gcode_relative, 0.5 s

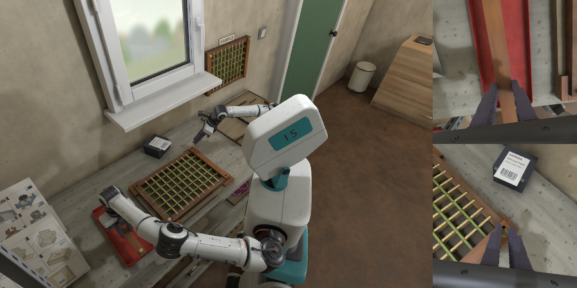R 509 -392 133, 53 7 -85, 14 -99 0, 14. L 620 208 111, 0 0 -100, -50 -87 0, 29. Base. Camera 136 623 1147, 17 -70 -69, -96 -26 2

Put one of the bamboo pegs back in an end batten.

T1 G91 G1 X22.7 Y3.2 Z-18.8 A0.0 B0.0 C0.0 S0.1
T2 G91 G1 X0.0 Y0.0 Z0.0 A0.0 B0.0 C0.0 S0.4
